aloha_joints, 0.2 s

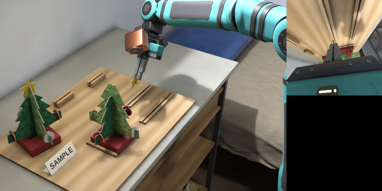R joints 25 8 100 30 85 -117, 673 -164 102, 4 52 -85, -100 8 0, 3. Camera 134 877 842, 36 -73 -57, -89 -45 1
[0.435, 0.137, 1.749, 0.517, 1.476, -2.035, 0.02]

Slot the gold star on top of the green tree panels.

[0.383, 0.091, 1.705, 0.466, 1.510, -1.942, 0.00]
